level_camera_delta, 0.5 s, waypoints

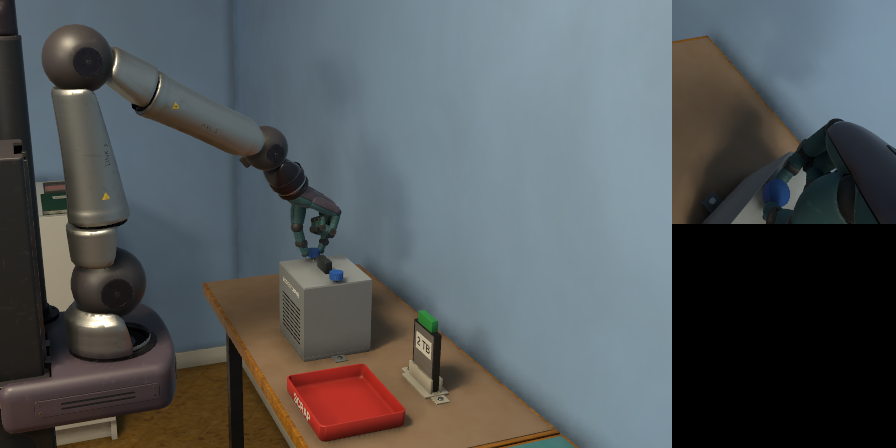R -37 489 1445, 0 100 -1, 79 1 62, 10, tips 16 30 124, 15 65 125, 7 45 62, -10 42 56, -22 42 51. Camera 1493, 0 29 96, 100 -1 0

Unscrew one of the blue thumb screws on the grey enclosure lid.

R500500502501419500490t499510497i501488497m500500500r500501500l500500500
